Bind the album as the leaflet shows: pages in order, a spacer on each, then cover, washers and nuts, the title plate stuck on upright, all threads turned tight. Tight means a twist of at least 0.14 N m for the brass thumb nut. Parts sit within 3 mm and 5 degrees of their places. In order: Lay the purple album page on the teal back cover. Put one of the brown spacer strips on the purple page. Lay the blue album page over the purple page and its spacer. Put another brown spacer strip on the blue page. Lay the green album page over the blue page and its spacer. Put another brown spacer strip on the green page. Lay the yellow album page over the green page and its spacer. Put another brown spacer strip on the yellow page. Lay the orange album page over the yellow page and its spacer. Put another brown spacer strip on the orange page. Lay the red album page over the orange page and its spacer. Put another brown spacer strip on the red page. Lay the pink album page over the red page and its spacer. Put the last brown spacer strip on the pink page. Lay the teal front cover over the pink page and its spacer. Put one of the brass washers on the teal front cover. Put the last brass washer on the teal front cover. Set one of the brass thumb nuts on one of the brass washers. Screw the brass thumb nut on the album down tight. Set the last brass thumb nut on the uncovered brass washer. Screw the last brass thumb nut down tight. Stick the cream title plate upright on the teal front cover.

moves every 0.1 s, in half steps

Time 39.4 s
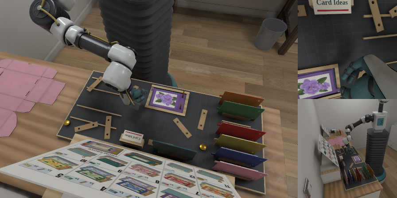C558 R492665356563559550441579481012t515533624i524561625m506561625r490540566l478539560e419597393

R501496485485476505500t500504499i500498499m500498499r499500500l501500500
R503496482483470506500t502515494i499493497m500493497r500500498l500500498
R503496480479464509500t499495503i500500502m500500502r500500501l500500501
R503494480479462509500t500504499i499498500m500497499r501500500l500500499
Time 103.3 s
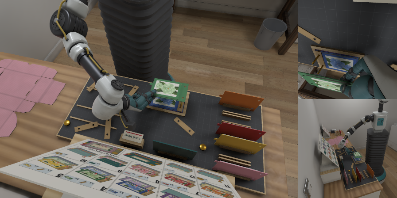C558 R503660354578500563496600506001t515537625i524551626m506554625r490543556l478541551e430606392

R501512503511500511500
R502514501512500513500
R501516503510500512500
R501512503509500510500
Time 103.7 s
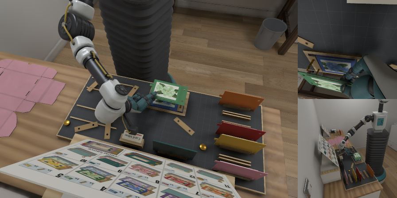C558 R503663354578501563488598513001t515537625i524551626m506554625r490543556l478541551e436610392

R501506503
hold
hold
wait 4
R500498504
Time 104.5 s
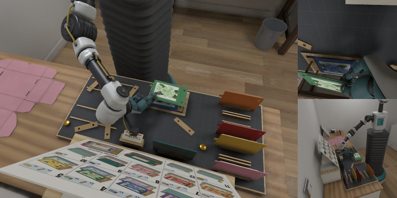C558 R503664353578501563487598515001t515537625i524551626m506554625r490543556l478541551e438611392

R500500504
R499502504
R499504502
R501504503
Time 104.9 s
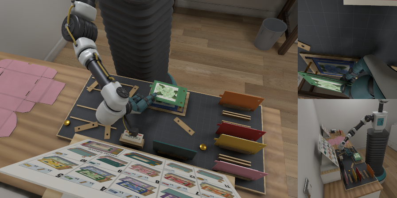C558 R503665354578501563487598515001t515537625i524551626m506554625r490543556l478541551e438611392

R503504503
R501504503
hold
hold
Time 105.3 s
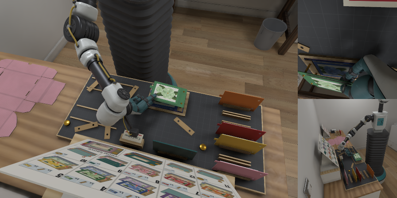C558 R503667354578501563487598515001t515537625i524551626m506554625r490543556l478541551e439612392

hold
hold
Rt502511496i499499499
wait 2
R501498503499500504500
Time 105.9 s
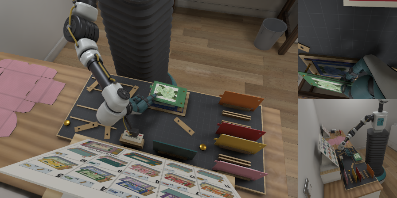C558 R503667354578501563487598515001t515537624i523552626m506554625r490543556l478541551e439612392

R501498503499500508500
R501500503498500512500
R503502503496498516500
R504502501496498518500
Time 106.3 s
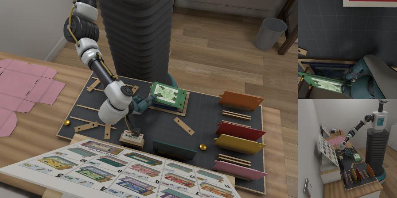C558 R503668354577507563480597513001t515537624i523552626m506554625r490543556l478541551e439612392

R506500502496498516500
R504500501498500510500
hold
R501496503499500502500
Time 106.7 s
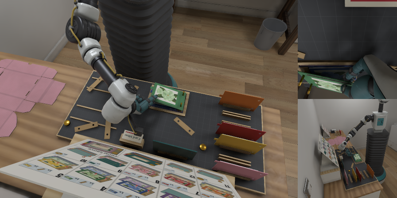C558 R503669353576514563472595512001t515537624i523552626m506554625r490543556l478541551e441613393

R501496503
hold
Rt502508497
R501496503496500505500t501503499i500499500m500499500
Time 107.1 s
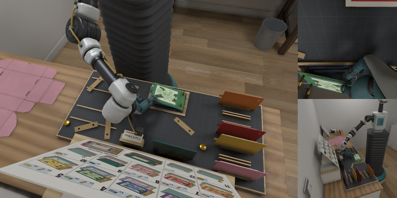C558 R504669353576515563472595512001t515537624i523551626m506554625r490543556l478541551e441613393

R500498504489500513500t500499500i500501500m500501500
R500500504482500521500t500497500i500504501m500504500
R502500507478500526500t500495500i500506501m500506500
R499500508477500528500t501495500i500509499r500500503l500500503
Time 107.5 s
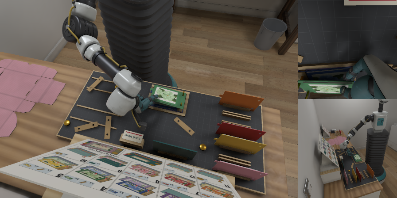C558 R503670354573530561461592502007t514533624i523552626m506558625r490543556l478541551e437613394

R492500510478500526500t501498500i500511500r500499503l500499503
R483500511481500523500t500501500i501509500r500498507l501498506
R476498512485500518500t500502500i501503500r500499504l500499504
R472494513489500511500r500500504
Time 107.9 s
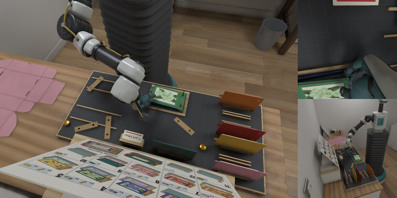C558 R501671355567549556447584491014t515532624i524562626m506561626r490541562l478540557e432613396

R468490511493500508500i500498499r500500502l500500502
R467478507496500505500i500499499r500500502
R471468504r500500502
R476460502499500502500l501500501
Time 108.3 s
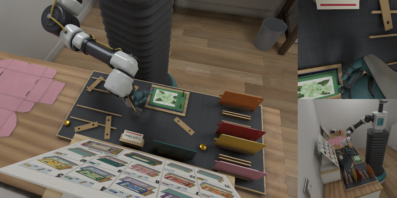C558 R494667357565553554444582488013t515533624i524561625m506561626r490541565l478540558e423604395

R483464500r500499501
R492476499r500499501
hold
hold
hold
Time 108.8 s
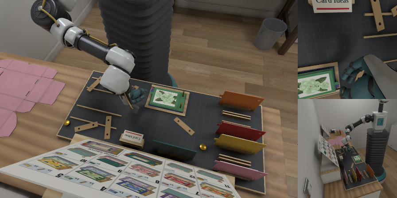C558 R492664356565554554443581488013t515533624i524561625m506561626r490540566l479540559e420597392

R496496499497492497500t500497500i500503500m500503500
R492494493492484493500
R487494489486476491500m500503500
R486496486483470487500
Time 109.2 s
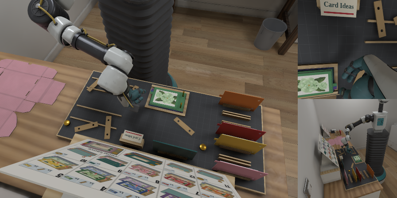C558 R490663355561554558449583477019t515530624i524564625m506564626r490540566l479540559e419595391

R485496484481466487500
R484494481482464485500
R484494481482464485500
R484494481482462485500
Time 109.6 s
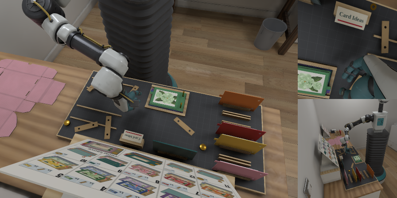C558 R486663351552555565466583456019t515530624i524564625m506564626r490540566l479540559e417590390

R484496479481462487500
R486496480481464487500
R485496477481464487500
R485496477482464485500
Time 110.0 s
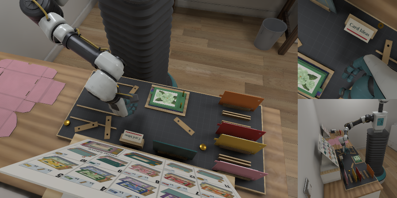C558 R482663347540560570487579440019t515530624i524564625m506564626r490540566l479540559e417588389

R485498477482464485500
R485498477482464485500
R485498477482462485500
R485496477484462485500
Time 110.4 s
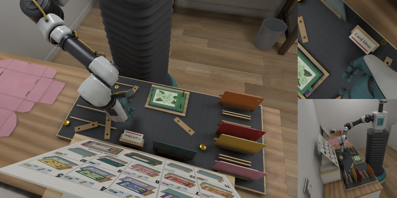C558 R479663342530564571507573432019t515530624i524564625m506564626r490540566l479540559e417588389

R484496479483462487500
R484496481481464487500
R485496482482464485500
R483496483482464485500
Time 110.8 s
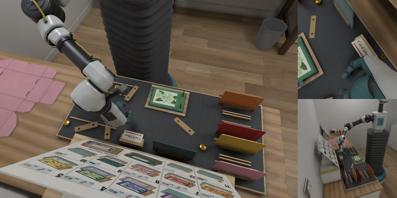C558 R475663337517570569534562429019t515530624i524564625m506564626r490540566l479540559e418589389

R484496485481464487500
R484494485480464486500
R483494487480464486500
R483492487480464486500
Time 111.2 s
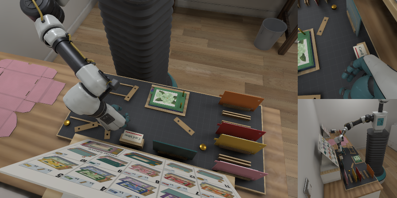C558 R471663334508578562557548433019t515530624i524564625m506564626r490540566l479540559e418587388

R483492489480464486500
R483492489480464486500
R482494491480464486500
R483494489480464486500
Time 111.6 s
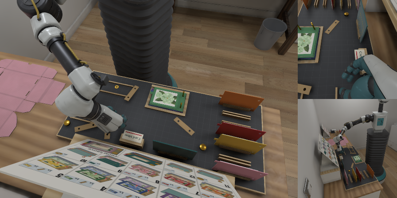C558 R468663332502584554573535442019t515530624i524564625m506564626r490540566l479540559e418585387

R480496490478466485500
R480496490478466485500
R478496492475466486500
R478498492475466486500
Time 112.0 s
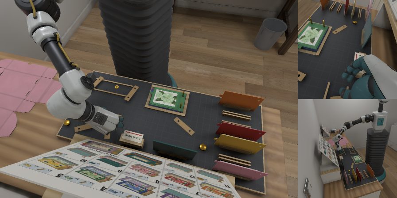C558 R464663328500592539589518459019t515530624i524564625m506564626r490540566l479540559e417583387

R476500491475466486500
R474500490476466485500
R475500493476468485500
R475500493475470486500
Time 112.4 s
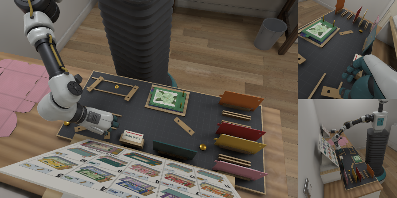C558 R459664325502597523597503477019t515530624i524564625m506564626r490540566l479540559e417582387

R479500494479474488500
R484500496484480492500
R494498500491490495500
R497496501496496499500
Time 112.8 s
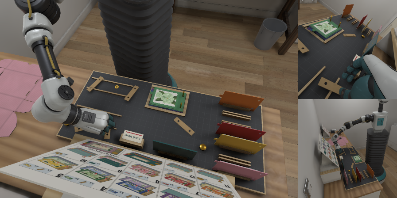C558 R456665323505599514599496489019t515530624i524564625m506564626r490540566l479540559e418583387

hold
hold
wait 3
R502494507
hold
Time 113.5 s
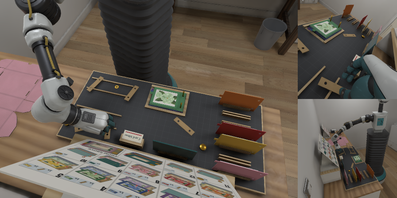C558 R456665323505599515599496489019t515530624i524564625m506564626r490540566l479540559e418583387

hold
hold
R500504504
R502516505
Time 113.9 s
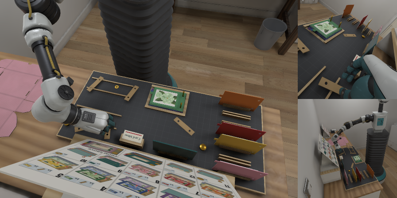C558 R456665324505599514599497489019t515530624i524564625m506564626r490540566l479540559e418583387

R502530507500502500500
R504536508
R502534507
R504526508
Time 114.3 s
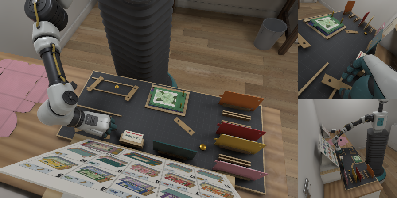C558 R456673324505599515599496488019t515530624i524564625m506564626r490540566l479540559e420590388

R502518507
R502510507
R500502504
hold
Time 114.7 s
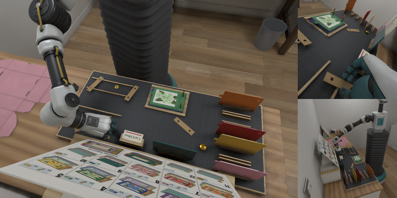C558 R456675325505599515599496488019t515530624i524564625m506564626r490540566l479540559e421593389

hold
Rt500505500i500496500m500494500
hold
Rt500501500i500496500m500497500
Ri500495500m500500499
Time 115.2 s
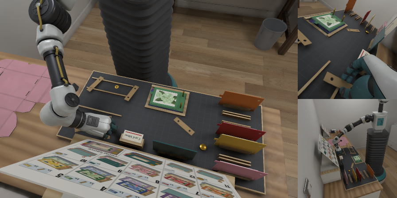C558 R456675325505599514599496488014t515531625i524560625m506562626r490540566l479540559e421593389

hold
Rt500503499i499500500m500497499
Rt501508498i499499499m500495499r500500499l500500499
Rt501509498i499498499m500495499r500500497l500500497
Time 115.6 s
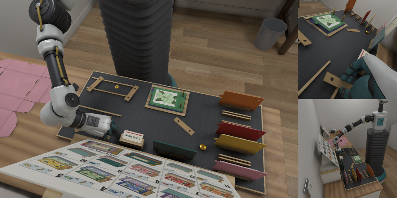C558 R456675325505599514599496488012t515532624i523559625m507561626r490540566l479540559e421593389

hold
Rr500500497
Rr500500497l501501498
Rl501501498
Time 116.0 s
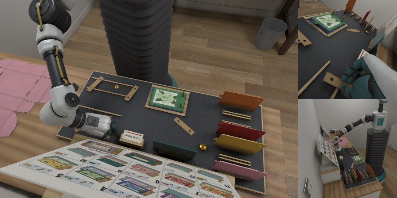C558 R456675325505599514599496488007t515536624i523557625m507560625r490540562l479540556e421593389

Rr500500497l500500498
Rl500500498
hold
R500496504r499501499
R502490505
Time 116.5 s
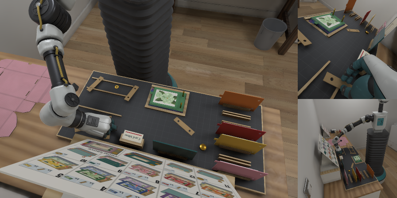C558 R456675325505599514599496488007t515536624i523557625m507560625r490540559l479540553e421593389

R503478503
R503462503r500501499l500501499
R512448502499502502500m499496498
R532442506501502503500r500501499
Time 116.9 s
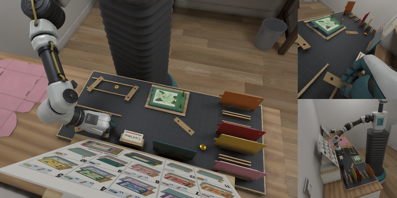C558 R457670325505599514599497488007t515536624i523556625m507560626r490541558l478541552e418587388

R561446508502504505500r500501499
R585456513504504508500
R604468520502506507500
R611478524500508506500
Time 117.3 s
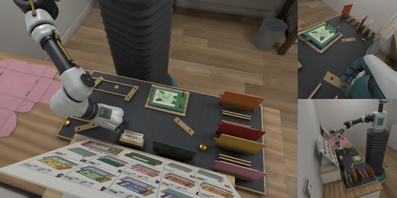C558 R468662326501599516599501486007t515536624i523556625m506559625r490542557l478541552e417581386

R613486529498508506500
R611488533496510505500
R611486539492510504500
R607488544491512501500
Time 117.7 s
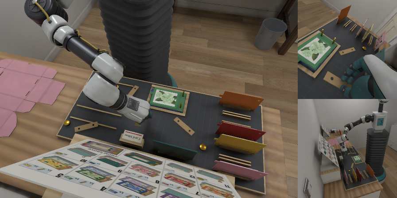C558 R492660332498599514598505479007t515536624i523556625m506559625r490542557l478541552e420592389

R605486550492512499500
R601488555493512497500
R600490557490512498500
R600492559489512496500
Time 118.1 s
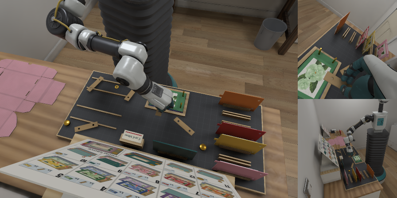C558 R512658342500600509596503471007t515536624i523557625m506559625r490542557l478541552e428609395

R597496555487512495500
R591504553488512498500
R575510545490512498500
R552510532494508500500
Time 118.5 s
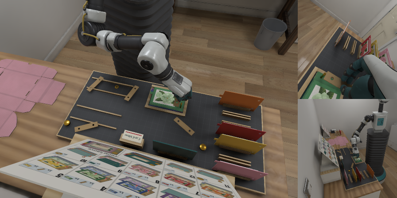C558 R530659351503600502593498463007t515536624i523557625m506559625r490542557l478541552e446628408

R527508519496504500500
hold
hold
hold
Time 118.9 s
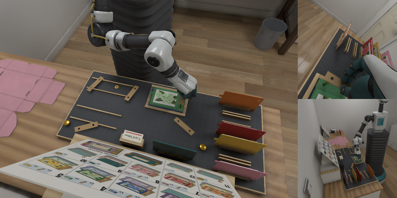C558 R533660353503600500592497462007t515536624i523557625m506559625r490542557l478541552e451631412

hold
R501498503
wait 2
R500500500
hold
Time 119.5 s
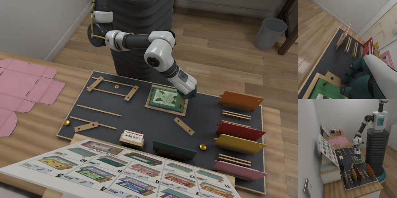C558 R533660353503600500592497462007t515536624i523557625m506559625r490542557l478541552e451631412

hold
hold
R501500503500496500500
R501504503500492500500
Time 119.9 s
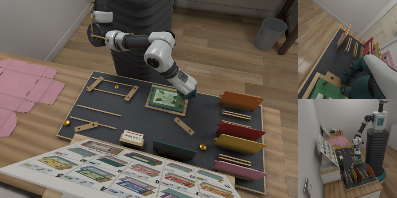C558 R533661353503600500593497463007t515536624i523557625m506559625r490542557l478541552e451631412

R501508503501490498500
R500510504501488498500
R499508504
R499506502500496500500
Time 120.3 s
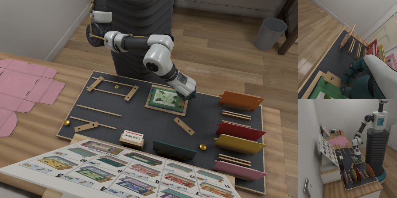C558 R533663353503600500595497469007t515536624i523557625m506559625r490542557l478541552e450631411

R499506502
R501506503
R501506503
R501504503
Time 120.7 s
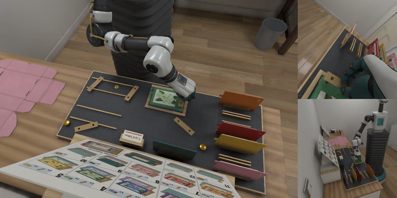C558 R533665353503600500595497469007t515536624i523557625m506559625r490542557l478541552e450631412

R501502503
hold
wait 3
R502496501500498500500
R502498501
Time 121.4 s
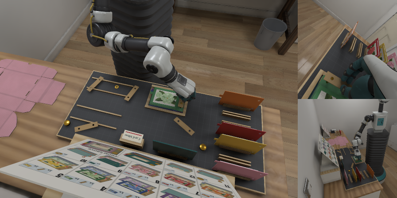C558 R533665353503600501595497470007t515536624i523557625m506559625r490542557l478541552e451631412

R502502501
R501506503
R501508503
R499508502
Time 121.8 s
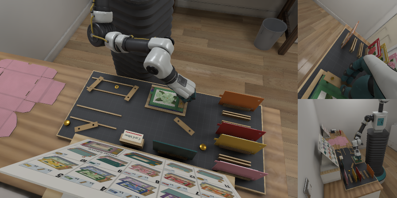C558 R533666353503600501595497470007t515536624i523557625m506559625r490542557l478541552e451631412

hold
hold
hold
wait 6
R501500503
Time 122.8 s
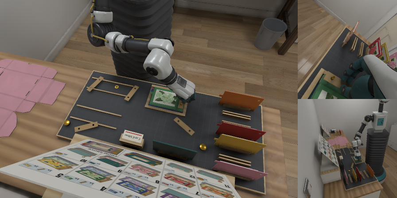C558 R533667353503600501595497470007t515536624i523557625m506559625r490542557l478541552e451631412

R501508503
R501516503
R499520502
R499518502
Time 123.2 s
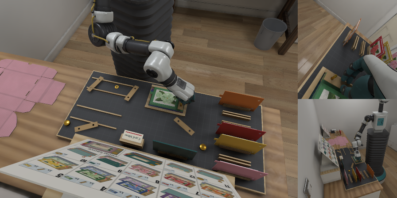C558 R533671353503600501595497470007t515536624i523557625m506559625r490542557l478541552e452632413

R499512502
hold
R501498503
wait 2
Rt500503499m500498499r500500501l500500501
